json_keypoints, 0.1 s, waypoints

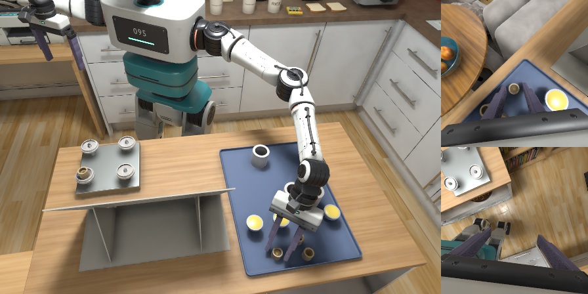R 259 -259 232, 0 0 -100, 0 -100 0, 128. L 556 632 33, 46 -7 -89, -15 -99 0, 45. Base. Camera 928 560 837, -63 -20 -75, -35 93 5
{"right": {"points": [259.3, -259.4, 352.1, 259.3, -185.2, 232.2, 259.3, -333.2, 232.1]}, "left": {"points": [500.7, 639.7, 138.8, 551.0, 599.5, 32.5, 560.5, 664.0, 32.5]}, "base": [0.0, 0.0, 0.000]}

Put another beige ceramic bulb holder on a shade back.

{"right": {"points": [259.8, -259.7, 351.8, 259.7, -185.6, 231.9, 259.7, -333.6, 231.8]}, "left": {"points": [501.6, 639.9, 139.5, 552.8, 613.0, 32.6, 558.6, 650.8, 32.7]}}
